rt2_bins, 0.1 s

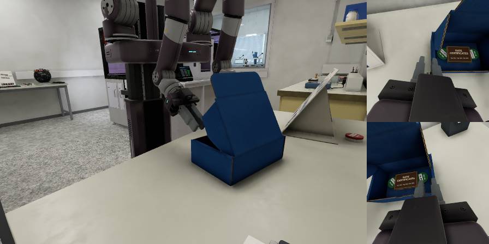R 407 -117 119, 81 1 -59, 0 -100 -1, 19. L 417 128 131, 73 -6 -68, -16 -98 -8, 19. Base. Camera 809 -464 283, -77 57 -28, 59 80 -2

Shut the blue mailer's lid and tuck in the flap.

0 122 133 134 138 137 133 211 140 134 134 146 143 108 216 128 128 128
